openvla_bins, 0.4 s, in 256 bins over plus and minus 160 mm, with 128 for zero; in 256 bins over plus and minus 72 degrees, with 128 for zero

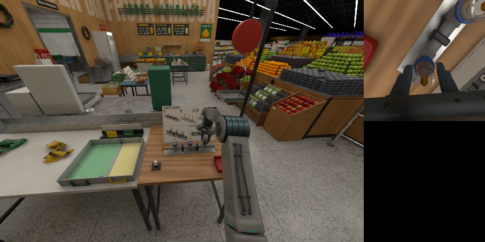R 170 138 896, 0 85 53, -71 -37 60, 41. Camera 691, 0 -85 -53

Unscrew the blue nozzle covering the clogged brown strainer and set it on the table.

128 128 128 128 200 173 95
